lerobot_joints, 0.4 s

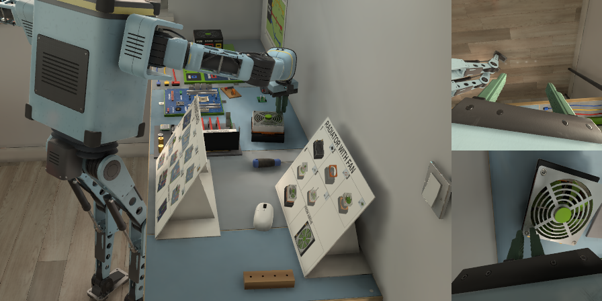R joints 84 48 -82 65 -99 76 -43, 553 -421 78, 0 0 -100, -87 50 0, 14. L joints 118 104 -95 142 -87 97 -28, 241 419 263, 0 1 -100, 91 41 1, 82. Torso joints 485. Base. Camera -1086 -1295 1021, 70 49 -53, 58 -81 2
{"right_j1.pos": 84.0, "right_j2.pos": 48.3, "right_j3.pos": -82.4, "right_j4.pos": 65.4, "right_j5.pos": -99.4, "right_j6.pos": 76.3, "right_j7.pos": -42.9, "right_grip.pos": 13, "left_j1.pos": 118.1, "left_j2.pos": 103.7, "left_j3.pos": -95.3, "left_j4.pos": 141.8, "left_j5.pos": -87.0, "left_j6.pos": 97.2, "left_j7.pos": -27.6, "left_grip.pos": 75, "t1.pos": 484.8, "forward.pos": 0.0, "left.pos": 0.0, "turn_left.pos": 0.0}

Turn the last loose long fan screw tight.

{"right_j1.pos": 84.5, "right_j2.pos": 48.2, "right_j3.pos": -83.4, "right_j4.pos": 64.9, "right_j5.pos": -98.6, "right_j6.pos": 76.0, "right_j7.pos": -88.5, "right_grip.pos": 13, "left_j1.pos": 118.1, "left_j2.pos": 103.7, "left_j3.pos": -95.3, "left_j4.pos": 141.8, "left_j5.pos": -87.0, "left_j6.pos": 97.2, "left_j7.pos": -27.6, "left_grip.pos": 75, "t1.pos": 484.8, "forward.pos": -0.1, "left.pos": 0.0, "turn_left.pos": 0.0}
